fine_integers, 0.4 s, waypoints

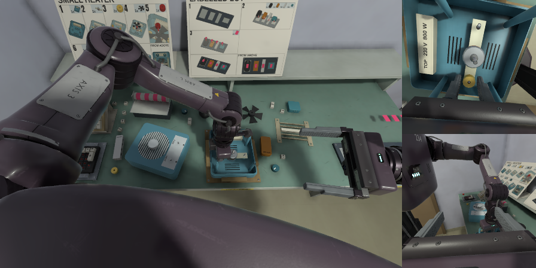R 310 -168 362, -4 98 -21, 100 6 5, 110. L 415 11 46, 0 0 -100, -95 -32 0, 34. Base. Camera 120 14 701, 49 12 -86, 24 -97 0
30966,-16782,36243,-13009,-14262,-11013,11000,41492,1115,4588,25506,-18284,57,3381,0,0,0

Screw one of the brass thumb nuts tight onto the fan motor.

30979,-16756,36238,-13015,-14269,-11011,11000,41491,1101,4513,30712,-6460,19,2581,2,1,-3
